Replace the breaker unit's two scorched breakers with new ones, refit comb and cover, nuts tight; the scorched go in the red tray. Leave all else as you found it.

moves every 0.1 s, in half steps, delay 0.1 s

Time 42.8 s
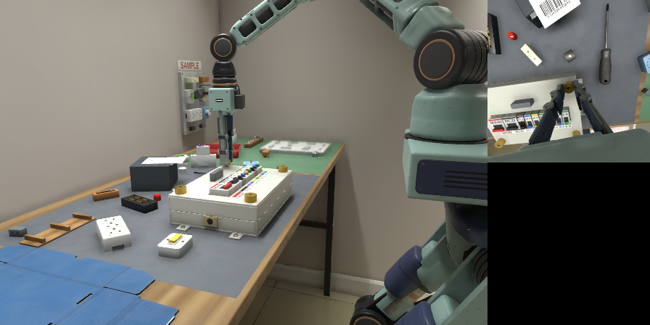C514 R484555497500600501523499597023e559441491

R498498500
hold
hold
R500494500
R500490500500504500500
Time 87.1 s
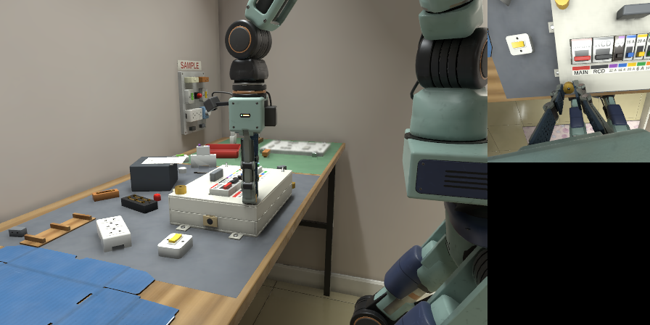C514 R500558425500600500512500599023e554423403

R500500502502414500500
R500500502502396500500
R500500502500390498500
R500500502500386498500
R502500500500386500500
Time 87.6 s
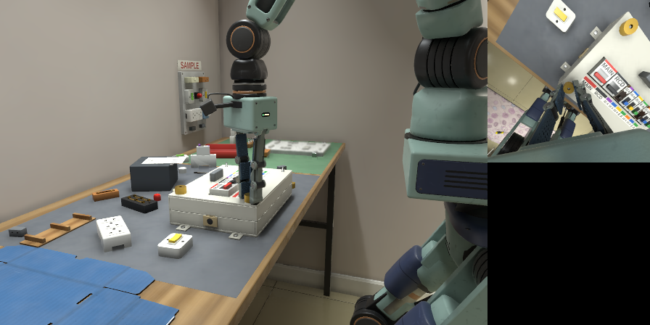C514 R500558425500600500430500571023e554420410

R502500500500390500500
R502500500500390498500
R502502500500390498500
R502502500500388498500
R502502500500388498500
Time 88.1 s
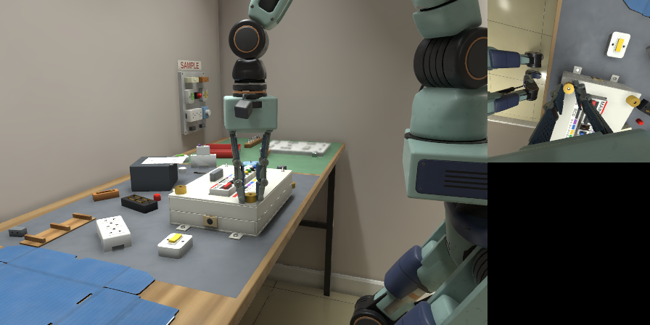C514 R500557425500600500403500475023e554419419

R502502500500388498500
R502502500500390498500
R502502500500386498500
R502502500500386498500
R502502500500388498500
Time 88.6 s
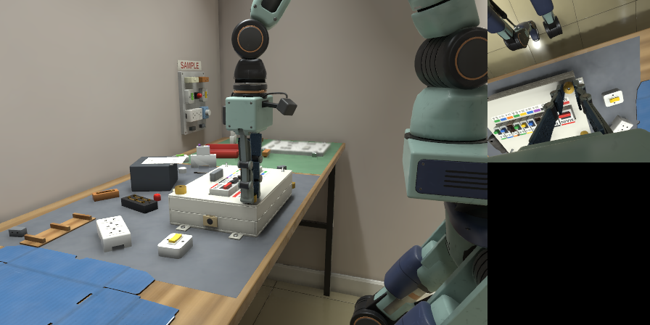C514 R500557426499600500474500403023e554418427

R502502500500390498500
R502502500500388498500
R502502498500388498500
R504502497500388500500
R504502497500388500500
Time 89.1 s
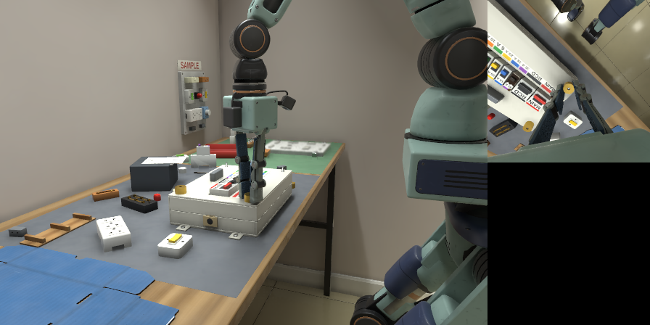C514 R500557426500600500570500429023e553418435

R504502497500388500500
R504502497500388500500
R504502497500388500500
R504502497500390500500e496506525
R504502497498390500500
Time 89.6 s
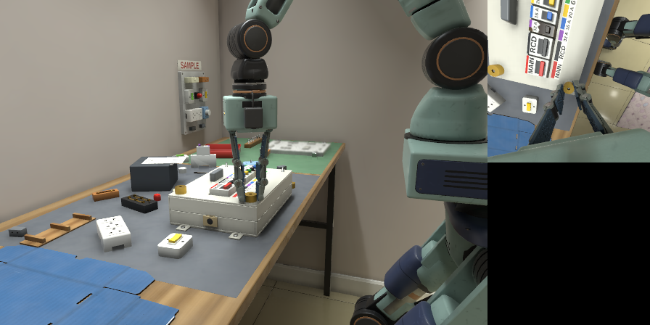C514 R500557426500600501599500517023e552419443

R506502497498388498500
R506502497498388498500
R506502497498390500500
R506502497498388500500
R506502497498392498500
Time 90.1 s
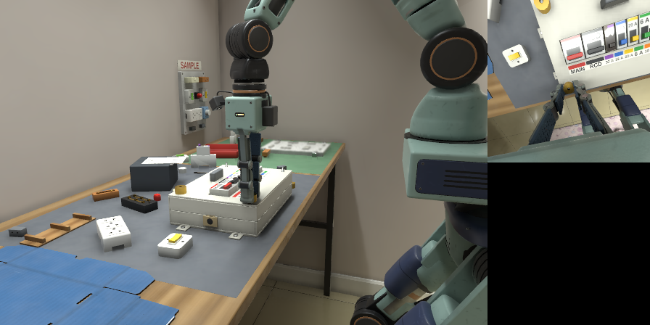C514 R499557426499600501525499597023e552422452

R506502497498410498500
R506502497498434498500e497510521
R506502497498462498500
hold
hold
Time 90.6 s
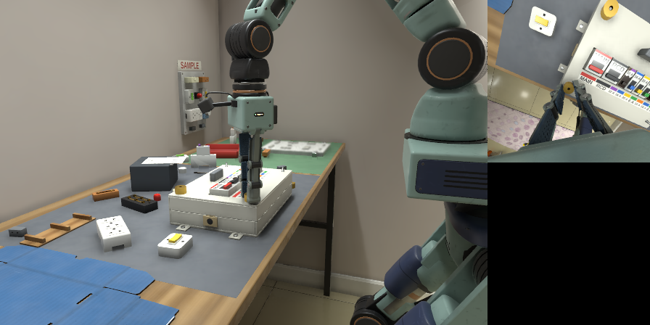C514 R499557426499600501464499593023e551424459

R506502497498500498511
hold
hold
R500502500500502500500
R500502500500508500500
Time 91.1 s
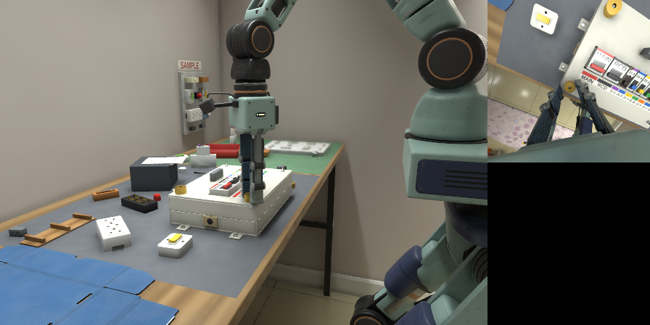C514 R500557426500600500463500593034e551424459

R500500500500534500500
R500500500500564498500
R500500500500592498500
R500500500502610500500
R500500500502614500500
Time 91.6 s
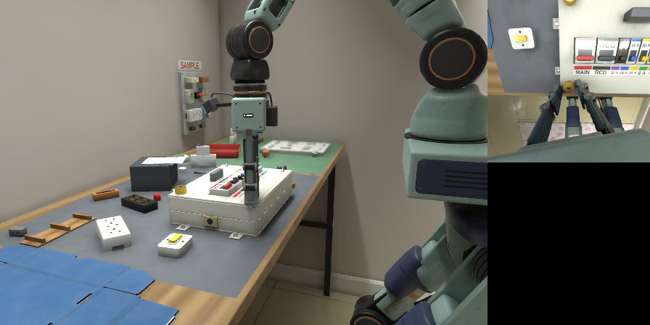C514 R500558426500600500518500598034e551423455

R500500500502616500500
R498500500500616500500
R498498500500616500500
R500500500502616498500
R500500500502616498500
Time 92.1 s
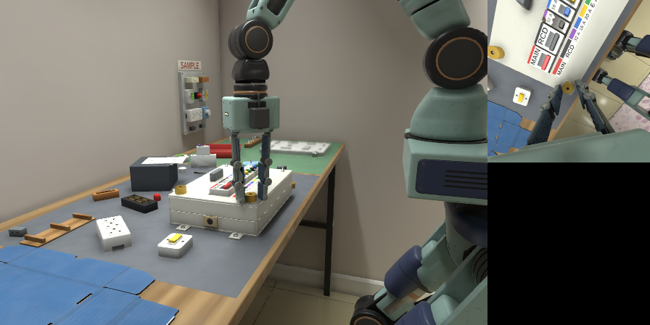C514 R500558426500600500596500529034e552420444

R498500500500618500500
R498500500500616500500
R500500500502618500500
R500500500502618500500
R500500500500618500500
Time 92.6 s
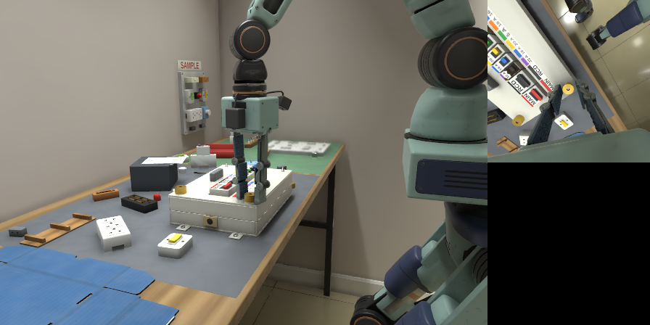C514 R500558426500600500568500427034e553419436

R500500500500616500500
R500500500502618500500
R500500500502616500500
R498500500500618500500
R498500500500616500500
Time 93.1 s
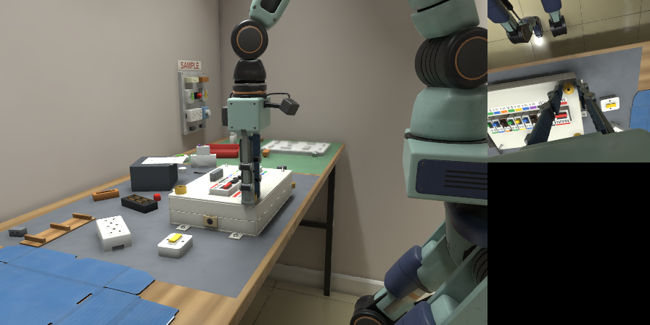C514 R500558425500600500465500406034e553418427

R500500500500616500500
R500500500502618500500
R500500502502618500500
R500500500500618502500
R500500500500616502500
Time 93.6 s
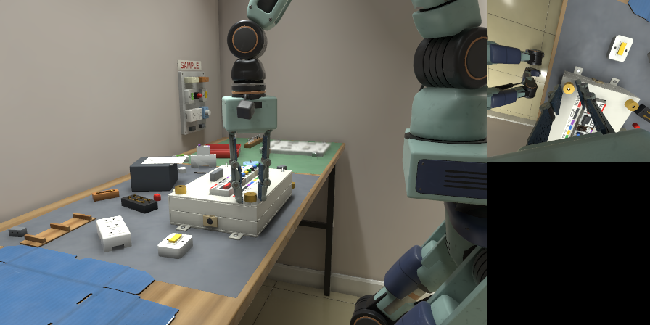C514 R500558425501600500402501479034e553419419

R500500500500618500500
R500500500500618500500
R498500500502614502500
R500500500502594500500
R500500500500570500478
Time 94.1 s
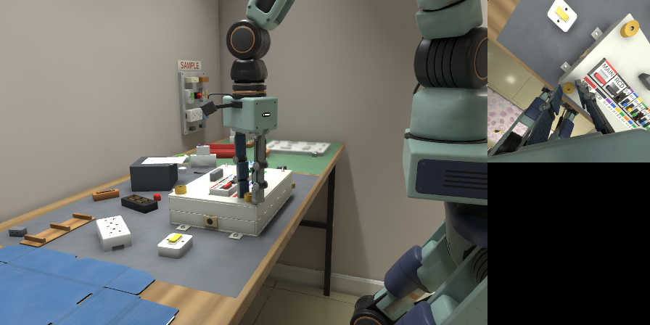C514 R500558425500600500443500582034e554420410

R498500500500538500500
R500500500500512500500
hold
hold
hold
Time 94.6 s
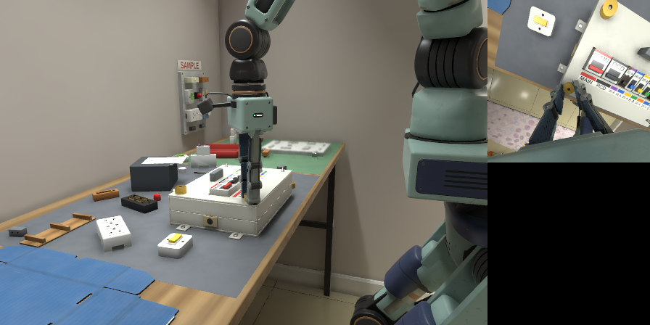C514 R500558425500600500465500594023e554421407

R500500500500494500500
R500500500500468500500
R500500500500436500500
R500500500500410500500
R500500500500392500500
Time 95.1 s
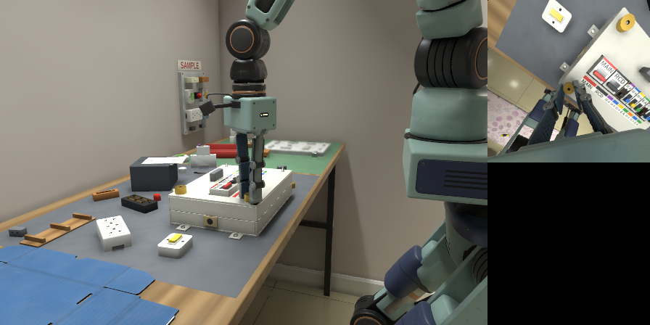C514 R500558425500600500436500577023e554421410

R500500500500384500500
R500500500500382498500
R500500500500384498500
R500500500500384498500
R500500500498384498500
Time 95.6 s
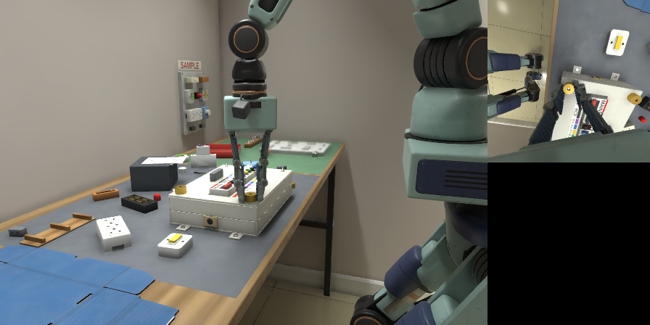C514 R500557425500600501402500479023e554419419

R498500500498384498500
R498500500500384498500
R498500500500382500500
R498500500500384500500
R498500500500382500500
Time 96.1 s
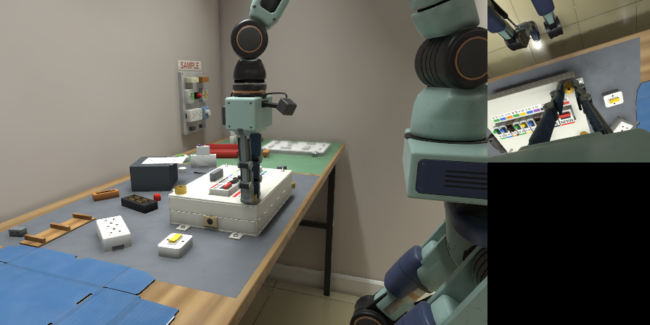C514 R500557426500600500475500403023e553418427

R498500500500382500500
R498500498500384500500
R498500498500382500500
R498500498500384500500
R500500498500384500500
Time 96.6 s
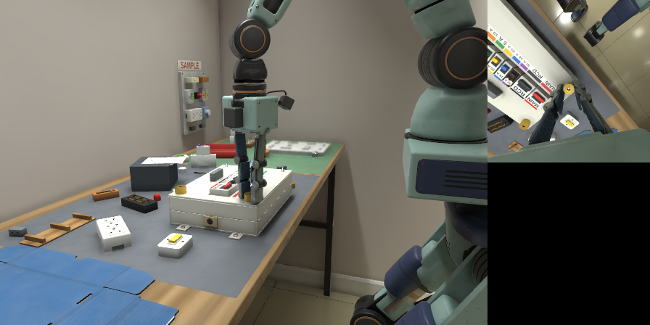C514 R500557426500600500576500435023e553418435

R500500498498382500500
R500500498498382500500
R500500498498384500500
R500500498498382500500e496506529
R500500498498382500500
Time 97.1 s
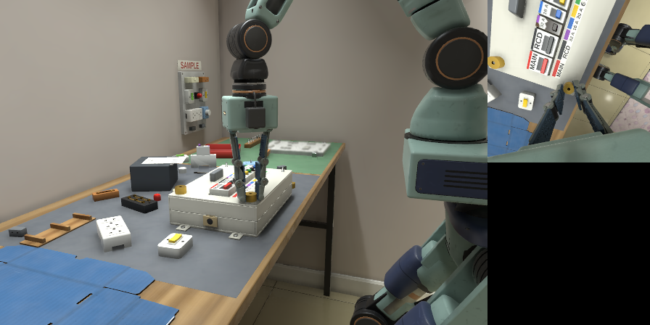C514 R500557426500600500592500538023e552420444

R500500498498382500500
R500500498498382500500
R500500498498382500500
R502500498498388500500
R502500498498406500500
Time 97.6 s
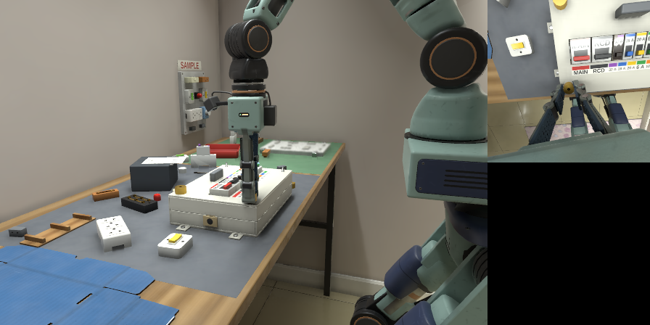C514 R499557426500600501507499600023e551422454

R502500498498430500500
R500500498498462500500
hold
R500500498498498500500
hold
